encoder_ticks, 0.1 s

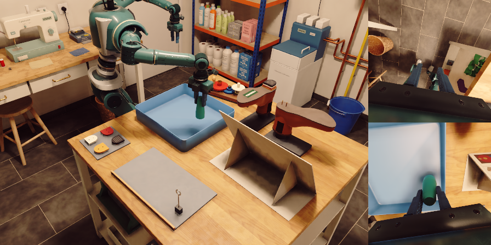R joints 65 115 -74 89 -80 82 -48, 209 -667 186, 0 -1 -100, 39 -92 1, 32. L joints 103 31 -108 96 -80 78 -103, 472 121 162, 0 1 -100, 24 -97 -1, 38. Torso joints 399. Base. Camera -432 -1718 985, 37 71 -60, 88 -47 0
2782,3359,1202,3057,1142,2984,1498,32,3221,2398,817,3143,1140,2936,871,38,399,0,0,2048

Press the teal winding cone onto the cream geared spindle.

2799,3275,1238,3048,1107,3024,1563,1,3219,2399,816,3144,1138,2933,871,38,402,0,0,2048
